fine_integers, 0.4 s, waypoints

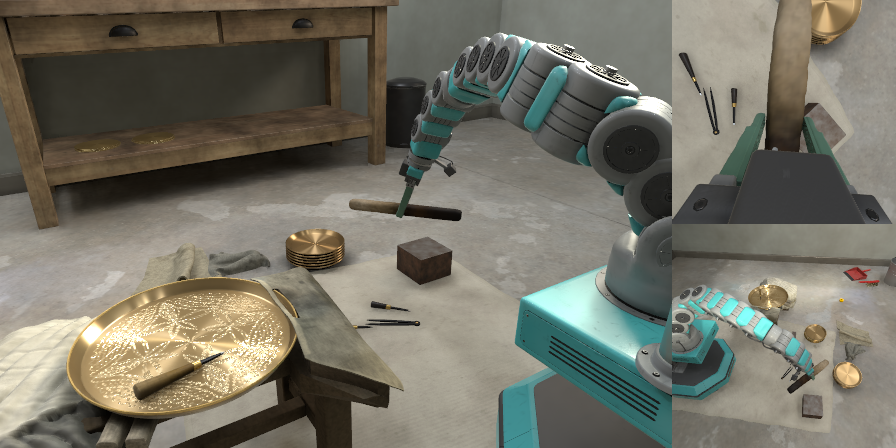R 779 -79 254, 29 14 -95, 67 -73 10, 48. Camera -249 678 757, 81 -43 -40, -48 -88 -3
77882,-7866,25400,-28598,-11398,-4993,4760

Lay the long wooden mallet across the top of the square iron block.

81809,-19213,15986,-30264,-7855,-4808,3817
